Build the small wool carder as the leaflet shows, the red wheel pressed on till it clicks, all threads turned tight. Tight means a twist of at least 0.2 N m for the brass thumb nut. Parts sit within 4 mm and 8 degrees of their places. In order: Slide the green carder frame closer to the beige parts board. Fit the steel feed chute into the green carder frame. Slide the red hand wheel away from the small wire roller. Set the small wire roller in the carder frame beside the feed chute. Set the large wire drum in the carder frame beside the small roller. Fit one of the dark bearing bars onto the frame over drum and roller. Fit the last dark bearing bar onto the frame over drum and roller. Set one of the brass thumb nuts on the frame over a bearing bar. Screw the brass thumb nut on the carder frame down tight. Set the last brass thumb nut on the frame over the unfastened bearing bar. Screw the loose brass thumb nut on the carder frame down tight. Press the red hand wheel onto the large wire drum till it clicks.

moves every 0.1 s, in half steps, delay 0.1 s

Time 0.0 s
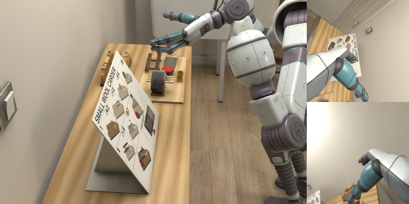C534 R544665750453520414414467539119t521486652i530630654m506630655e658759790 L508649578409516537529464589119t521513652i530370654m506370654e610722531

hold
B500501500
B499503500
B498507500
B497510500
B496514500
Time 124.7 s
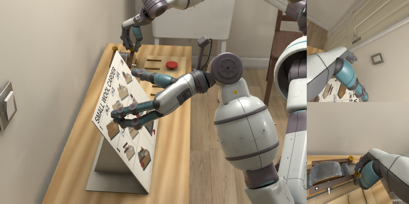C534 R479709671500600501424500566025t522537652i533581654m509583654e598639709 L485649477409516537530464589119t521514652i530370654m506370654e587722430

R503502505497412502500t500497500e557518549
R501498504498420501500t500499500e541512533
R498498504498424501500
R498500504498428501500
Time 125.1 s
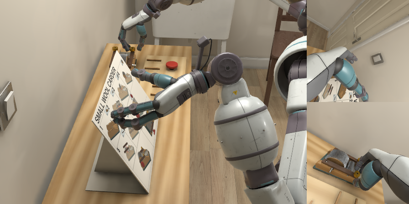C534 R479709672500600501400499508030t521533653i533583654m509583655e609642719 L485649477409516537530464589119t521514652i530370654m506370654e587722430

R499502506497432502500
R499500503497432502500
R498500501498432501500e483594499
R497500502499430498500m500499500e468616485
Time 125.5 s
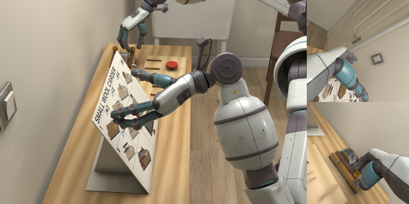C534 R479708673498600500409498458030t521532653i533583654m509583655e610653722 L485649477409516537530464589119t521514652i530370654m506370654e587722430

R498506504499426498500t500504500i500496500m500495500e449606467
R498504504499420498500t500505500m500495500
R498500501500432500500i500501500m500495500
R499500498500462500500t500504500i500501500m500499500
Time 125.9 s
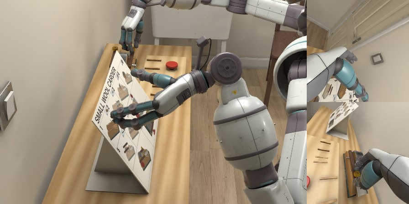C534 R478709673498600499444498417024t521536653i534582655m509579655e601673716 L485649477409516537529464589119t521514652i530370654m506370654e587722430

Rt500501500i500498500m500499500
Rt501511497i499491498m500494497
Rt503524492i498484496m499487495
Rt504530488i498482494m499484493
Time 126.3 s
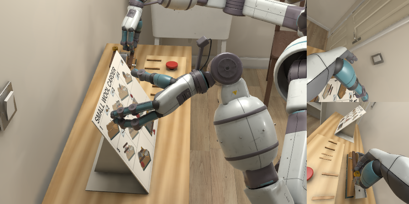C534 R478709673498600499453498412016t522542652i534581655m509577654e597674713 L485649477409516537530464589119t521514652i530370654m506370654e587722430

R503498501501518497500t503523491i498485495m499487494e516490513
R503498501501552497500i498486496m500489496e548450540
R503498498500576500500t503521492e565404550
R504498499498578501500t502518494i498489497m500492497e557400539
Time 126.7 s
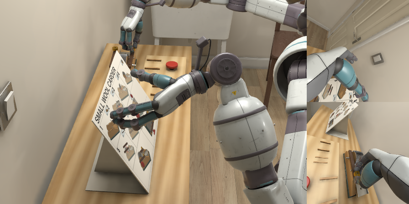C534 R478709673500600500433500426013t522543652i534579654m508574653e601669716 L484649477409516537530464589119t521513652i530370654m506370654e587722430

R504500499498572501500t502517495
R502500499498568501500t502514496i498490497m500493497
R502500499499568503500t502513496i498491497m500494497e519436504
R502500499501568502500t502511497i498493498m500495498
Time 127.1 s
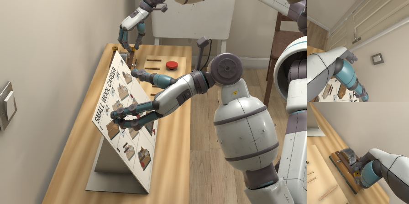C534 R479709672499600499405499470014t521542652i534579654m509574654e610652721 L485649477409516537530464589119t521513652i530370654m506370654e587722430

R502500499500566500500t502510497m500496498e495462489
R499500498500570500500
R499500498500574500500
R499500498500580500500t502512496e463464462
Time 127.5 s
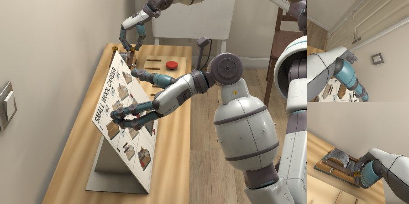C534 R479709672499600499402499520014t521542652i534579654m509575654e609643719 L485649477409516537530464589119t521514652i530370654m506370654e587722430

R499500498502590499500t502509498i499494499m500497499
R496498498502598499500t503508498i499495499
R496500498502602499500t503509498m500496499e422482423
R496500498502604499500t505511497
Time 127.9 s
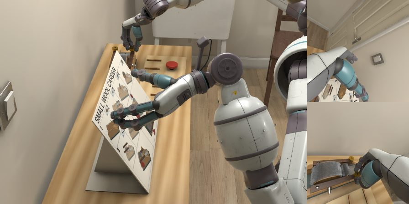C534 R479709671498600499436500577015t518541652i534577654m509575654e599637710 L485649477409516537529464589119t521513652i530370654m506370654e587722430

R495500496502602499500t507511497e419502412
R492500496501590497500t505507498i499497499m500499500
R493500497501552497500t503501500i500499500m500501500
Rt503499500i500501500m500502500
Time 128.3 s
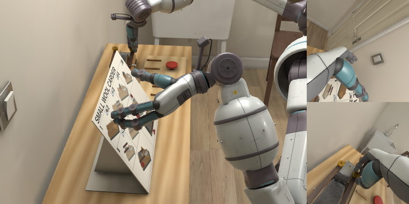C534 R479709671498600499499501600013t514542652i534577654m509573653e584638694 L485649477409516537529464589119t521514652i530370654m506370654e587722430

Rt504498501m500502500
Ri500502500m500502500
Rt504500500i500502500m500502500
R498504497500490500500t503498500i500504500m500504500
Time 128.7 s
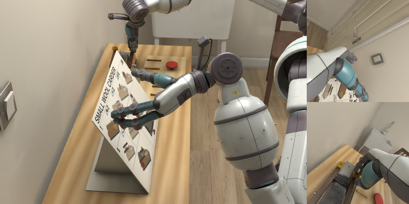C534 R478709671498600500501500600019t516538653i534579654m509575653e582638691 L485649477409516537530464589119t521514652i530370654m506370654e587722430

R500504500500456500500t504495500i500504500m500508501e528486532
R503502501500424500500t504495500m500509501
R505500504500412500500t503497501m500507501e568488573
R505502504498410501500m500502500
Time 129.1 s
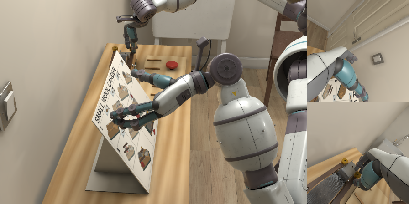C534 R478709671499600501465499594029t521533653i534583654m509584654e588636697 L485649477409516537530464589119t521513652i530370654m506370654e587722430

R502500503498408501500m500499500e570508571
R501502502498408501500
R501500502498408501500e562526560
R502502503497412502500t500503500i500498500m500498500e555524550
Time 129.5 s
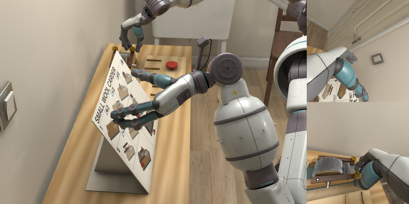C534 R479709672500600501414499551030t521533653i534583654m509584654e601637712 L485649477409516537530464589119t521513652i530370654m506370654e587722430

R501498504497420502500t500506500i500495500m500495500e544518538
R501498504497426502500m500492500
R499498503497448502500t500505500i499500500m500495500
R501502502498476501500t500505500m500495500
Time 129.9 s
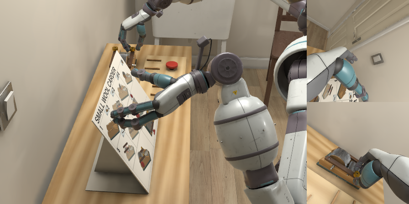C534 R479709672499600501400499497021t521538654i534580655m509578654e610642719 L485649477409516537530464589119t521513652i530370654m506370654e587722430

Rt500504498i499496499m500499499
Rt501516495i499489498m500494497
R500500500497500499500t502523491i498484496m499490495
hold
